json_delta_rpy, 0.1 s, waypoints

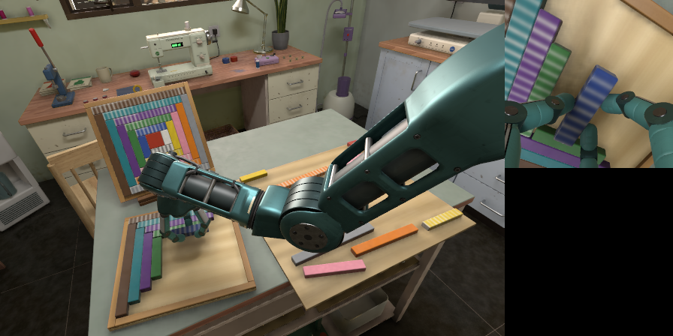R 533 192 66, -1 -1 -100, -89 45 0, 30, tips 0 -25 152, 19 11 152, -19 11 152. Base. Camera 73 330 583, 64 -48 -60, -64 -76 -7

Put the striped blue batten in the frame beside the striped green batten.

{"arm": {"position": {"x": 12.0, "y": 24.4, "z": 0.5}, "rotation": {"roll": 0.3, "pitch": -0.1, "yaw": 0.6}, "grip": 0.11, "thumb": {"thumb_x": 0.0, "thumb_y": 4.0, "thumb_z": -1.4}, "index": {"index_x": -1.1, "index_y": -3.1, "index_z": -1.2}, "middle": {"middle_x": 1.2, "middle_y": -4.1, "middle_z": -1.3}}}
